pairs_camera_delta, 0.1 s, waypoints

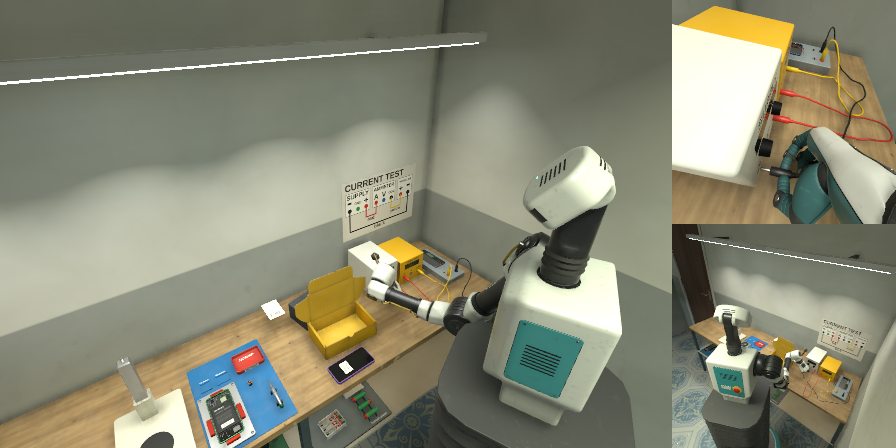R 196 304 1413, -34 66 67, 90 2 44, 0, tips 16 35 106, 20 55 108, 7 45 63, -10 43 56, -22 42 51. Base. Camera 999, -4 -87 -50

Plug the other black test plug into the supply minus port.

position x=-6 y=-6 z=+8 grip=+1 thumb thumb_x=+3 thumb_y=+10 thumb_z=-5 index index_x=+1 index_y=-10 index_z=-6 middle middle_x=+0 middle_y=+0 middle_z=+0 ring ring_x=+0 ring_y=+0 ring_z=+0 little little_x=+1 little_y=-1 little_z=+0 | base forward=+0 left=-1 turn_left=+0.0
